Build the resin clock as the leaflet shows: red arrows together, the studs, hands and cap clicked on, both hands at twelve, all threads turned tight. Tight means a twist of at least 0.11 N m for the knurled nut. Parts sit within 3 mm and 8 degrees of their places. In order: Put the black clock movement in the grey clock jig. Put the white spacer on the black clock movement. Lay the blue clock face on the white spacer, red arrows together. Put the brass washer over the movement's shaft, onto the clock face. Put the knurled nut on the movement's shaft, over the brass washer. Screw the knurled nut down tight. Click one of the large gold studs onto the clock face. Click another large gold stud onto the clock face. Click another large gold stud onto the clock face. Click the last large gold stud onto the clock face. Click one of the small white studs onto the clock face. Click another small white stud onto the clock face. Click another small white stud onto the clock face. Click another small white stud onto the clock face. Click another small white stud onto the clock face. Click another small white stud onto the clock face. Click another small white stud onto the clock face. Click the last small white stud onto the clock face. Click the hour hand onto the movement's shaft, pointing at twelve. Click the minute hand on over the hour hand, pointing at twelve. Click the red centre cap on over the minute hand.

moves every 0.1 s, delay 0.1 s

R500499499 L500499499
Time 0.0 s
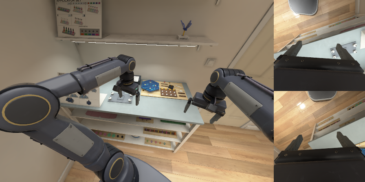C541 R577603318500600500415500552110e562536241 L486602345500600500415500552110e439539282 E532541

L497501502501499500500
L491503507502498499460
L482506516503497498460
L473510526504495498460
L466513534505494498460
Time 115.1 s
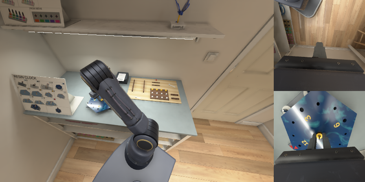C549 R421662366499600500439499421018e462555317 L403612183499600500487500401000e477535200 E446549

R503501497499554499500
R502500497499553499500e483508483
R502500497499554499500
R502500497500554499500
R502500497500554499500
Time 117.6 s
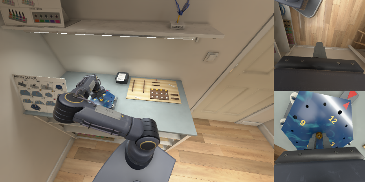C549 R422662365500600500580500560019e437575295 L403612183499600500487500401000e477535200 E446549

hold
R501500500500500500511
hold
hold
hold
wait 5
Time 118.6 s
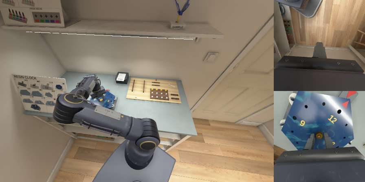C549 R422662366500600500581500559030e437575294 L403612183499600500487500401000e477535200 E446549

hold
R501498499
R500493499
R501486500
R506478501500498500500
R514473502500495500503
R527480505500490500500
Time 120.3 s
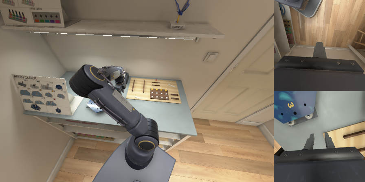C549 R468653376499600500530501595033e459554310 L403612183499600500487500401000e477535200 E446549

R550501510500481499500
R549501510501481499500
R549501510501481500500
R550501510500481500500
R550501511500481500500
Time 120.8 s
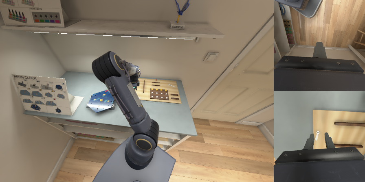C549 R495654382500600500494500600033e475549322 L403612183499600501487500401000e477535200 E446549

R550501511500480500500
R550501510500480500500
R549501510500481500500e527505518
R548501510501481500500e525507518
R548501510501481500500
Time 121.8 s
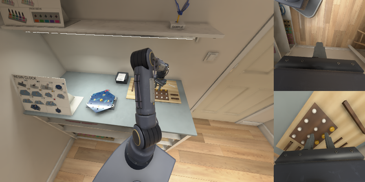C549 R547656394499600499430500571033e506555343 L403612183499600501487500401000e477535200 E446549

R542501508500483500500
R536500507500486499500
R523500504501491499500
R510499501501496500500
hold
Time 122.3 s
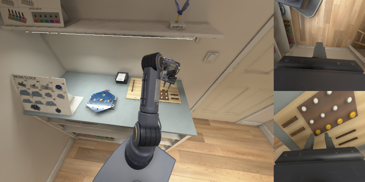C549 R568657399500600499413500549033e518563349 L402612183499600500487500401000e476535200 E446549

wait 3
R500499499
hold
R499499499
hold
hold
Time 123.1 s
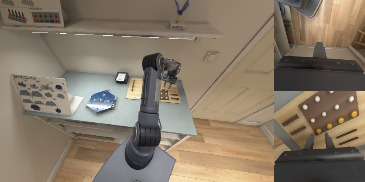C549 R568657399499600500412500548033e519563350 L403612183499600500487500401000e477535200 E446549

hold
R499505499
R500512499500499499500
R500517499
R500518499
R500516499
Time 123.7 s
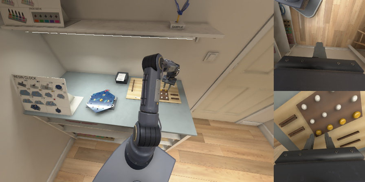C549 R568661399500600500412500548033e519565351 L403612183499600500487500401000e477535200 E446549

R500512499
R500506499
hold
hold
R500499499501500500467
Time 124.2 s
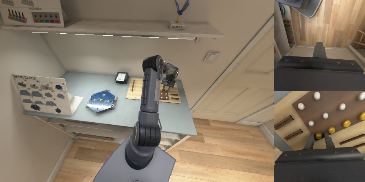C549 R568667399500600500412500548033e519568353 L403612183499600500487500401000e477535200 E446549

hold
hold
hold
hold
hold
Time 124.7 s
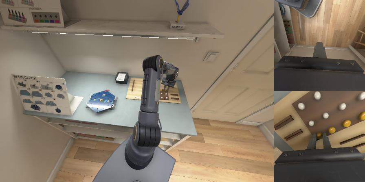C549 R568667399500600500412500548019e519567353 L403612183499600500487500401000e477535200 E446549

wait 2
R499492499
R498485499
R493476499500499500500e492489493
R485473498500497500500
R471479497500493500500
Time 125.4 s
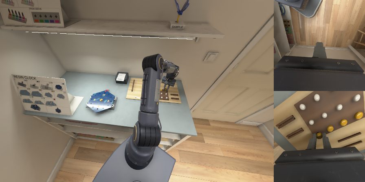C549 R567662399500600501412500547019e518565351 L402612183499600500487500401000e476535200 E446549

R458489496499490500500
R448495496499488500500
R445498496500487500500
R443498495500487500500
R445498495500487500500
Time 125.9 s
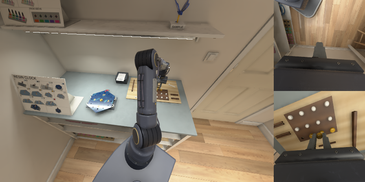C549 R545656398500600500405500530019e509554342 L403612183499600500487500401000e477535200 E446549

R445499495500487501500
R443499495500487501500
R444499495500487500500
R444499496500487500500
R445499496500487500500e479499492
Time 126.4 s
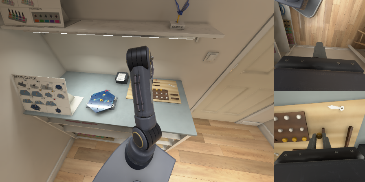C549 R515655395500600501400500506019e500549335 L403612183499600500487500401000e477535200 E446549

R446498496500488500500e478500493
R445498496500487501500e479501494
R446499496500487501500e480502495
R444499495500487500500
R444499495500487500500
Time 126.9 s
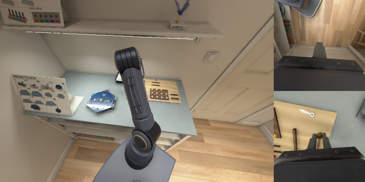C549 R485655393500600500402500482019e489549331 L403612183499600500487500401000e477535200 E446549

R445499496500487501500
R445499496500487501500
R445498496500488500500
R446498496500488500500
R445499495500487501500
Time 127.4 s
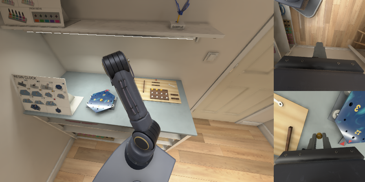C549 R455655391500600500409500460019e477553330 L403612183499600500487500401000e477535200 E446549

R446499495500487501500
R450500496500488501500
R456503497501490500500
R469505498501493500500
R483505498500496501500
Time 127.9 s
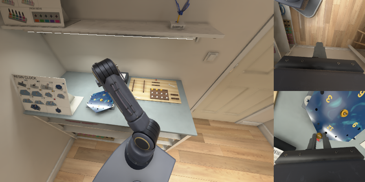C549 R427655389500600500420500440019e464561330 L403612183499600500487500401000e477535200 E446549

R494503499500498501500
hold
hold
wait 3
R502499500
hold
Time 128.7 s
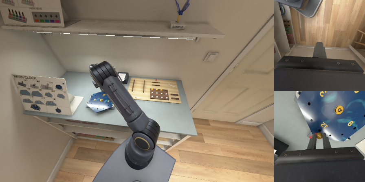C549 R423657389500600500422500437019e462564330 L403612183499600500487500401000e477535200 E446549

hold
hold
R502501497
R503504495
R503507495
R502509496
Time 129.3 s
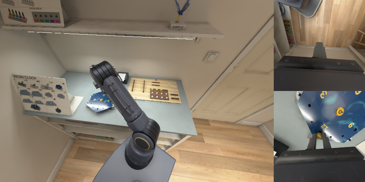C549 R424658388500600500422500437019e463563330 L403612183499600500487500401000e477535200 E446549

R501510497
R501508498
R502505500
R501502500
hold
hold
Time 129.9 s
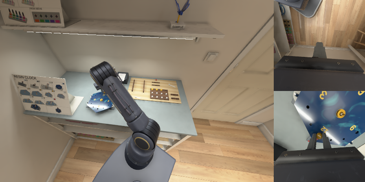C549 R424662387499600500422500437019e462564331 L403612183499600500487500401000e477535200 E446549

R501504500
R501506500
R501508500
R501509499
hold
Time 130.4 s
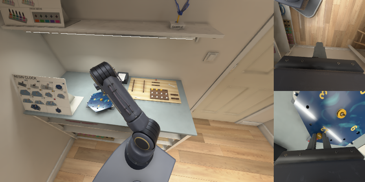C549 R423663388499600501422500437019e461565331 L403612183499600501487500401000e477535200 E446549

R502505498
R502500498
R502495498
R502494498
R502495500
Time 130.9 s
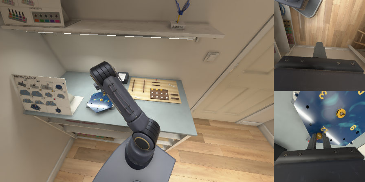C549 R424662387500600500422500437019e462564330 L403612183499600500487500401000e477535200 E446549

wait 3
R501498500
R501499500
R501500500
R502501500500500500513
hold
hold
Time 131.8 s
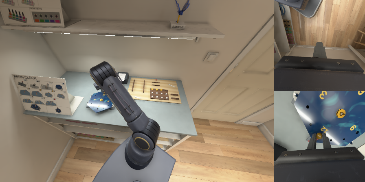C549 R424662387500600500422500437019e462564330 L403612183499600500487500401000e477535200 E446549

R501499500
R500498499
R500493499e498499496
R503487499
R513483500500503500500
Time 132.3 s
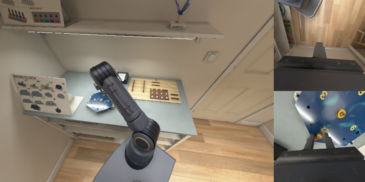C549 R424661387500600500422500437032e462564330 L403612183499600500487500401000e477535200 E446549

R525482502500505500500
R539488503500508500500
R550495504500510500500
R555499504500512500500
R557500505500512500500
